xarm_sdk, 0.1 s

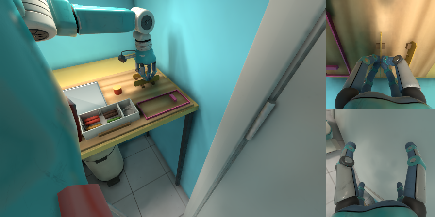R 189 -364 689, 73 16 -66, 38 -91 20, 126, tips 0 -73 123, 72 0 123, 0 72 123, -72 0 123. L 412 532 907, 2 0 -100, -59 80 -1, 2, tips 0 8 122, 7 0 122, 0 -7 123, -8 0 122. Base. Head 52 43. Camera 127 65 1237, 45 57 -68, 78 -62 0
right.set_servo_cartesian([188.9, -364.5, 689.1, 163.6, -46.1, 34.5])
right.set_gripper_position(850)
right.move_thumb(0.0, -72.6, 123.2)
right.move_index(72.4, 0.0, 123.3)
right.move_middle(0.0, 72.4, 123.3)
right.move_ring(-72.4, 0.0, 123.3)
left.set_servo_cartesian([412.2, 531.8, 907.3, -179.2, 0.9, -143.6])
left.set_gripper_position(15)
left.move_thumb(0.0, 8.4, 121.9)
left.move_index(7.3, 0.0, 122.4)
left.move_middle(0.0, -7.2, 122.8)
left.move_ring(-8.0, 0.0, 122.3)
base.move(0.0, 0.0, 0.0)
head.move(51.5, 43.1)

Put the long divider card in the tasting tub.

right.set_servo_cartesian([188.7, -364.5, 689.1, 163.6, -46.2, 34.5])
right.move_middle(0.0, 72.3, 123.3)
left.set_servo_cartesian([399.7, 526.8, 920.1, -179.2, 1.0, -143.6])
left.set_gripper_position(0)
left.move_thumb(0.0, 1.3, 118.0)
left.move_index(-4.8, 0.0, 115.0)
left.move_middle(0.0, 6.5, 114.6)
left.move_ring(4.4, 0.0, 115.2)
base.move(0.2, 0.0, 0.0)
head.move(51.4, 43.0)
